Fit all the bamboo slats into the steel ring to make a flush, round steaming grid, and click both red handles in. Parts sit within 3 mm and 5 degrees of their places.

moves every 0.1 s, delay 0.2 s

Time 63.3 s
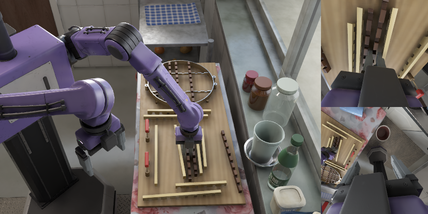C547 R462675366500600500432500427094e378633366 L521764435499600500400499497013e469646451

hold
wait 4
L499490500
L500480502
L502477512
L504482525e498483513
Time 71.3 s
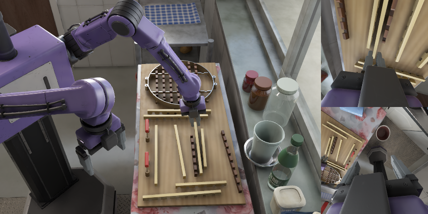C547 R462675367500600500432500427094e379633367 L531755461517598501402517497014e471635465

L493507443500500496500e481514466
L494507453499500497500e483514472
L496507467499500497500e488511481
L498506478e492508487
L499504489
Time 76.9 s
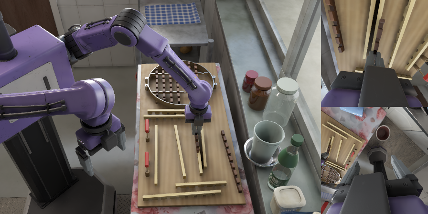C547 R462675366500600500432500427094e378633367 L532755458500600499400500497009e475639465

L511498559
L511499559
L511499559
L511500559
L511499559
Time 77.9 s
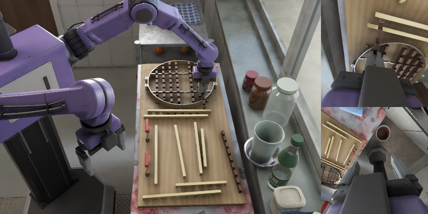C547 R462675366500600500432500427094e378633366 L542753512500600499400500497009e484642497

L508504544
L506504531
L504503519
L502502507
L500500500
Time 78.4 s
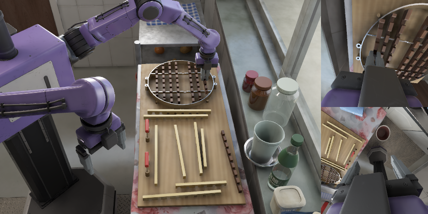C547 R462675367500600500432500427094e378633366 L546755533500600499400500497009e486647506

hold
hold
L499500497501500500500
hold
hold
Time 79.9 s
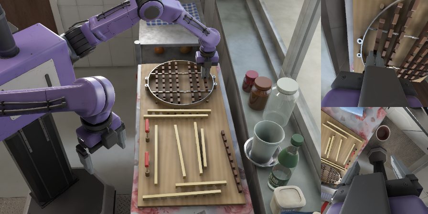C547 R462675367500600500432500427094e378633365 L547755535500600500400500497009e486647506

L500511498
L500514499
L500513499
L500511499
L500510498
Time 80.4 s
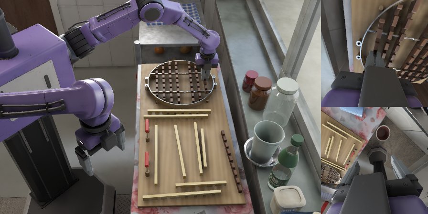C547 R462675366500600500432500427094e378633365 L547758534500600500400500498009e487650507

hold
L499503497
hold
hold
hold
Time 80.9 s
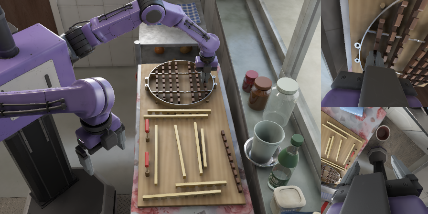C547 R462675366500600500432500427094e378633365 L547761534500600500400500498009e487651507

L499501498500500500510
hold
L499500498
L500500498
hold
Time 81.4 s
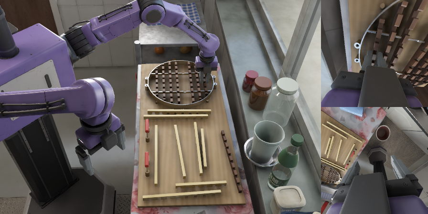C547 R462675366500600500432500427094e378633365 L547762534500600500400500498019e487651507

hold
L500495499
L499486498
L500482493
L502486485
L504492472500499500500
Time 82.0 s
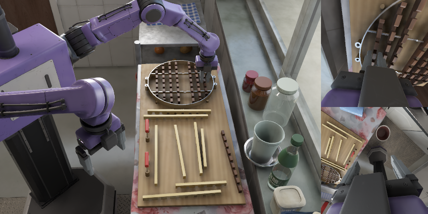C547 R462675367500600500432500427094e378633365 L547760534500600500400500498019e487650506

L507496459
L509497447500498500500e503501475
L510497439e503503470
L510498434500498500500
L510500433
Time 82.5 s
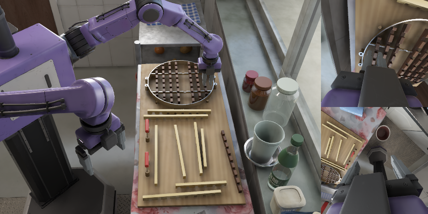C547 R462675367500600500432500427094e378633365 L550755519501600500400501496019e486646495

L510501433500498500500
L511503434500498500500
L511504434
L511506435499498500500
L511507436499498500500
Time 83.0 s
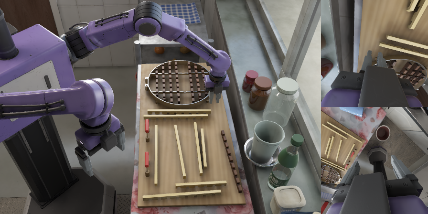C547 R461675366500600500431500427094e378633366 L554755489500600501400500493019e486650480

L511508437499498500500
L510509441499498500500
L509509447
L506509457500499500500
L504507469
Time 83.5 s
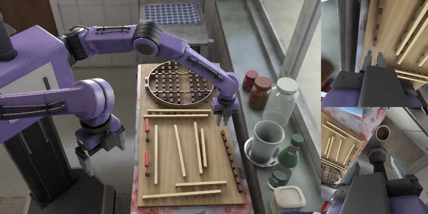C547 R462675366500600500432500427094e378633367 L558757463500600500400500490019e487659471

L502505482
L501503492
hold
hold
hold
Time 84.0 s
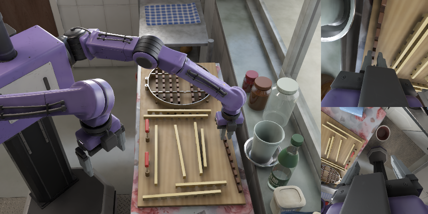C547 R462675366500600500432500427094e378633367 L560760450500600501401500489019e487667466

hold
hold
hold
L500500499
hold
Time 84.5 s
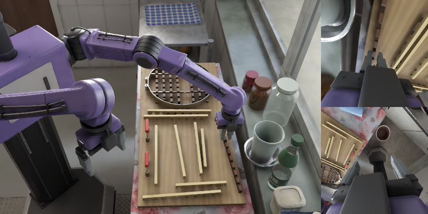C547 R462675366500600500432500427094e378633367 L560760450500600500401500490019e487667466

hold
L500500499
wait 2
L500505501500499500500
L500509502
L500514502
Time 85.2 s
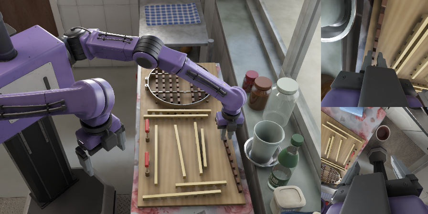C547 R462675366500600500432500427094e378633367 L560759450500600500401500490019e487667466

L500515501
L500512500
hold
hold
hold
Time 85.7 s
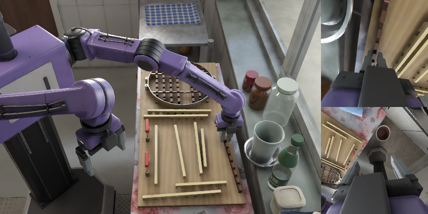C547 R462675366500600500432500427094e378633367 L561764450500600500401500489019e488671467

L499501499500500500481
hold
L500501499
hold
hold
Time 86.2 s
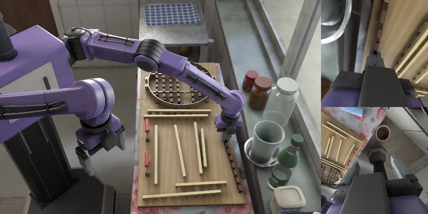C547 R462675366500600500432500427094e378633367 L560764450500600500401500489008e488671467

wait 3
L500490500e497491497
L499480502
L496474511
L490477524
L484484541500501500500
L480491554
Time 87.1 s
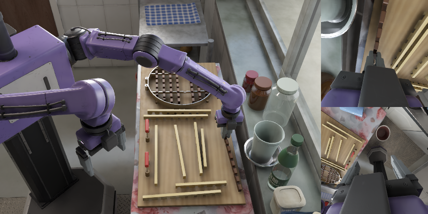C547 R462675366500600500432500427094e379633367 L560758452500600500401500489010e487666466

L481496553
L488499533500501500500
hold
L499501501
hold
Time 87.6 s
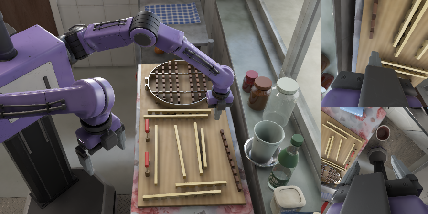C547 R462675367500600500432500427094e379633367 L553754472501600499400501490000e485650474

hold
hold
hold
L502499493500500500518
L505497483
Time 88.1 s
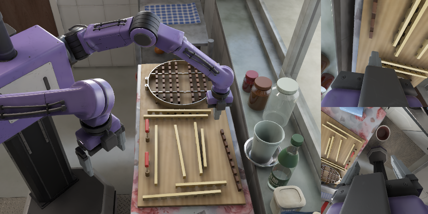C547 R462675366500600500432500427094e378633367 L553754471500600500400500490000e485650474

L510500470500499500500
L513505462
L514512460500499500500
L513516464500499500500
L509516474
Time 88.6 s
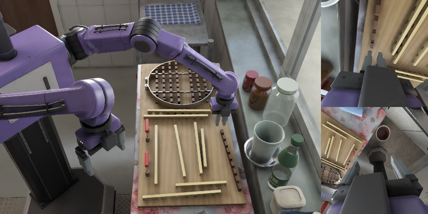C547 R462675366500600500432500427094e378633367 L557755459500600500401500489018e486657469

L505513483
L502508492
hold
hold
hold
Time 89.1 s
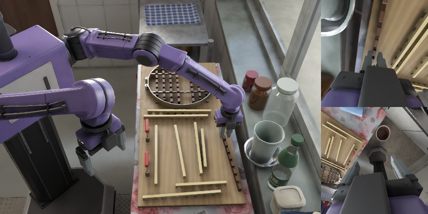C547 R462675366500600500432500427094e378633367 L560760452500600500401500489018e487665467

L500504500
L501508500500499501500
L501513499
L500515499
L500512500
L500506500
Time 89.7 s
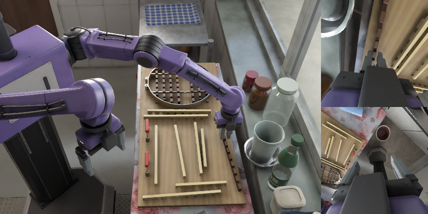C547 R462675366500600500432500427094e378633367 L560763452499600500401499488018e488669467

hold
hold
L499501499500500500482
hold
hold
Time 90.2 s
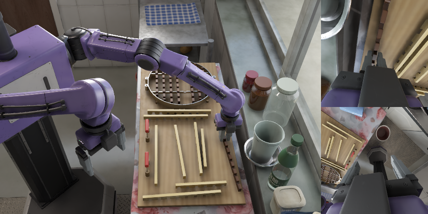C547 R462675366500600500432500427094e378633367 L560765452499600500401499488018e488670467

hold
L500501500
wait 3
L500490500
L499480501
L495475511
L490479525500501500500
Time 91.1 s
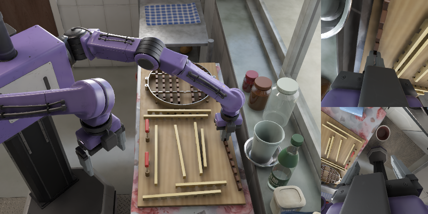C547 R462675366500600500432500427094e379633367 L560762452499600500401499488009e488668467

L485485541e493462512
L481491553500502500500
L478495560
L477497562
L477498561501501500500
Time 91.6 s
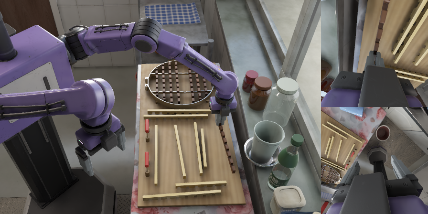C547 R462675366500600500432500427094e379633367 L555755467500600499401500490009e486655471

L477498561501502500500
L477499561e495482530
L477500562500502500500e495485532
L478500562
L478499561500502500500
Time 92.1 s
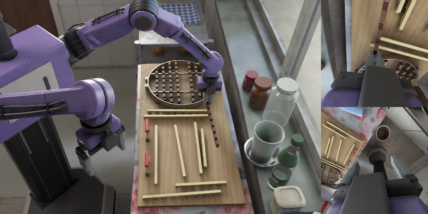C547 R462675366500600500432500427094e379633367 L543754498500600500400500492009e483642488

L477499561
L477500561
L477501561501501500500
L477501561501502500500
L477501560e493500532
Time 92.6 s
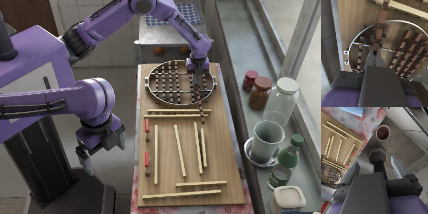C547 R462675366500600500432500427094e379633367 L535753524500600499400500494009e481638502

L478501558501502501500
L480502552
L483503542501501500500
L487503528
L491502517
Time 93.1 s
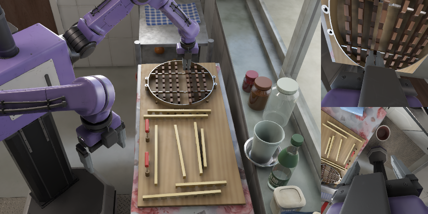C547 R462675368500600499432500427094e378633365 L524755553500600499400500497009e476638518

L495502508
hold
hold
hold
hold
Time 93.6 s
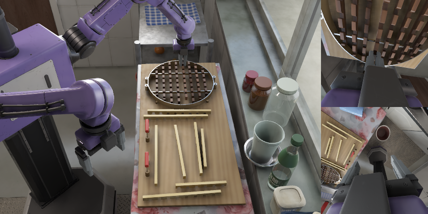C547 R462675366500600500432500427094e378633365 L522756558500600500400500497009e476638521

hold
hold
L500500497
L500500497
hold
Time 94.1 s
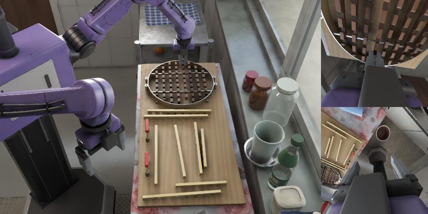C547 R462675366500600500432500427094e378633365 L522755558500600500400500497009e476638521

hold
L500505497500501500500
L500511497500501501500
L500514498
L501513499
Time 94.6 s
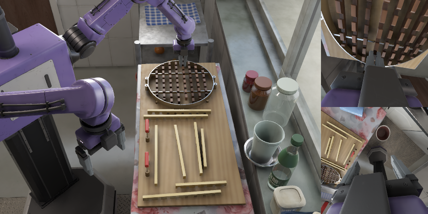C547 R461675366500600500432500427094e378633365 L522757557500600500400500498009e476639521

L501511499
L500510498
hold
hold
L500501498
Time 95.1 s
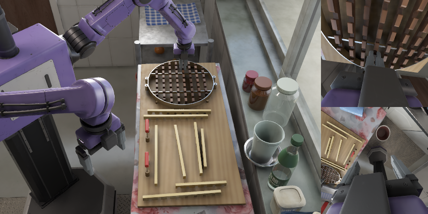C547 R462675367500600500432500427094e378633365 L522762558499600500400499498009e478642522

hold
hold
L500501498500500500510
L500501498500500500505
hold
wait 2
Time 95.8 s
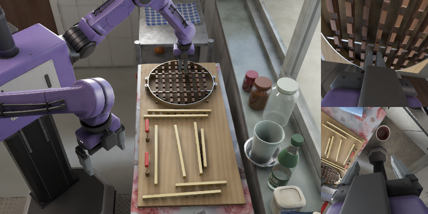C547 R462675366500600500432500427094e378633365 L523762557499600500400499498014e478643522

hold
L500497498
L500492498
L500488499
L499487499
L499489494
L501491485
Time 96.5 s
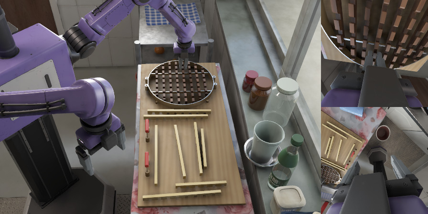C547 R462675366500600500432500427094e378633365 L522758558499600500400499498014e477640522

L503494472
L504496459
L505496447
L506497439e504493471
L506498435e504495468
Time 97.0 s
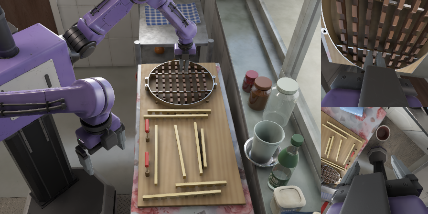C547 R462675367500600500432500427094e378633365 L524755545499600500400499498014e476636514

L506499434e504496468
L506500434e503497469
L506500433e502499469
L506501434e502502469
L507502433
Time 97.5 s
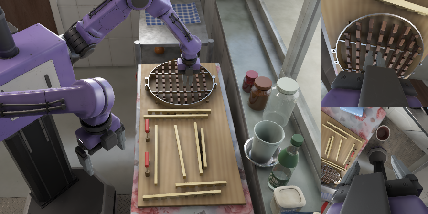C547 R462675366500600500432500427094e378633365 L526754519499600500400499498014e477633500

L507503434
L507504433
L506504434
L506505435
L506506436499500499500
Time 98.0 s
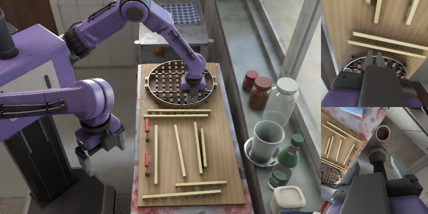C547 R462675366500600500432500427094e378633365 L529755489499600500400499498014e477634482

L507507437e497514466
L506508442
L505508448
L503507458
L502506469
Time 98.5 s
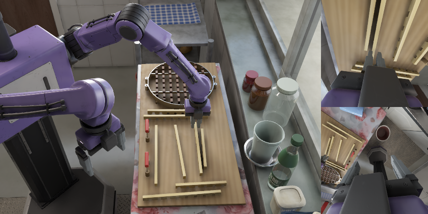C547 R462675366500600500432500427094e378633367 L531758461500600500400500498014e476640467

L501505481
hold
hold
hold
hold
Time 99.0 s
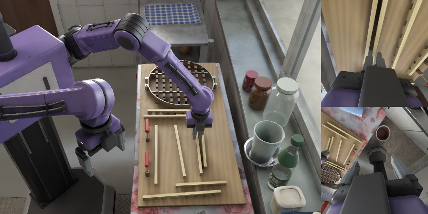C547 R462675366500600500432500427094e378633367 L532760450500600500400500498014e475644460

hold
hold
hold
L500501502
hold
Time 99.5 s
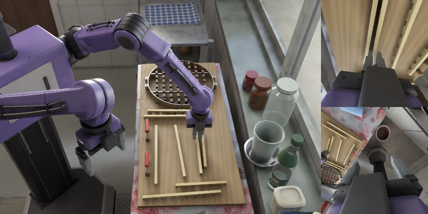C547 R462675366500600500432500427094e378633367 L532760450500600500400500498014e475644461

hold
hold
hold
L499505500
L499508500
L499510500
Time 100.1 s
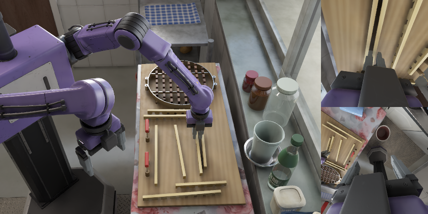C547 R462675366500600500432500427094e378633367 L532760451500600500400500498014e475644461

L500508500
L500507500
L500506499
L500504499
hold
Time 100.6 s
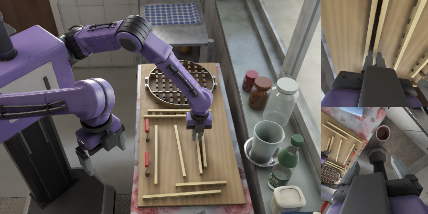C547 R462675366500600500432500427094e378633367 L532763451500600500400500498014e477646461

hold
L500501500501500500486
hold
hold
hold
hold
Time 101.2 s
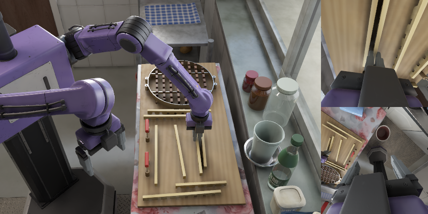C547 R462675366500600500432500427094e378633367 L532764451500600500400500498009e477647460

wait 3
L500490500
L499480501500499500500
L497477505500495500500
L494482512500490500500
L492489521500485500500
L490494526500481500500e494488505
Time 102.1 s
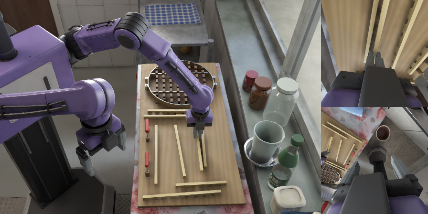C547 R462675366500600500432500427094e379633367 L532757452500600500400500494009e474641462

L489496530500479501500e494489505
L489496530500478501500
L489496530500478500500
L488496530500478500500
L488497530500479500500
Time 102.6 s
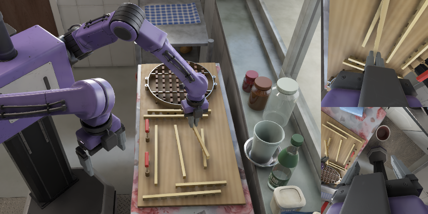C547 R462675366500600500432500427094e379633367 L528754463500600500405500468009e472637464

L489497530500479500500
L489497530500478500500
L488497530500478500500
L488498530500478500500
L488499529501478500500
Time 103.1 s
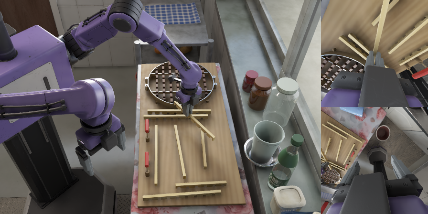C547 R462675366500600500432500427094e379633367 L522752478500600500424500435009e470632470

L488499529501478501500
L489499530500478500500
L489500530500479500500e501497508
L489501530500479500500e501498507
L489501530500479500500
